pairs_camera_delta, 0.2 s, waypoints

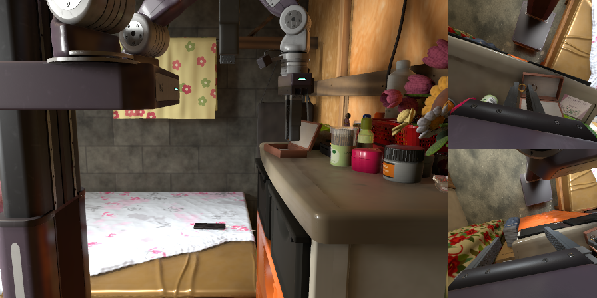R 6 -140 478, 0 99 16, 0 -16 99, 110. L 165 -33 803, 0 99 15, -11 -15 98, 20. Camera 1150, 0 -99 -16

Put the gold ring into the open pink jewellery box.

R: position x=+0 y=+0 z=+0 rotation rx=-0.1 ry=+0.0 rz=-0.1 | L: position x=-13 y=-6 z=+43 rotation rx=+0.6 ry=-4.2 rz=-0.4 grip=-4
